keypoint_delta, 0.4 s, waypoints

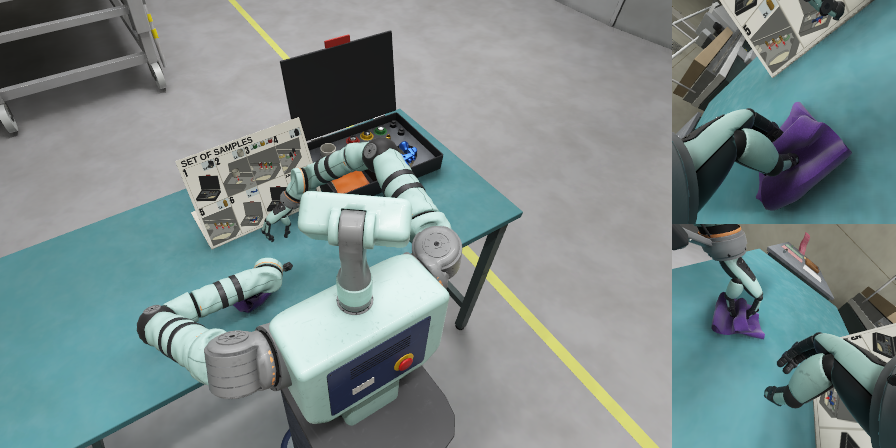R -179 1103 929, 5 98 -17, -96 0 -28, 30, tips 12 18 104, 17 61 105, 4 60 105. L -246 1167 769, 4 100 2, 83 -2 -56, 6, tips 13 -30 104, 17 -49 105, 4 -49 104. Base. Camera 1180, 0 75 66, 100 0 0

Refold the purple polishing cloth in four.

R500500500500501502500501501t500500500i500500500m500500500 L494502503525500485477501517t500515500i500485500m499485501 B500500500
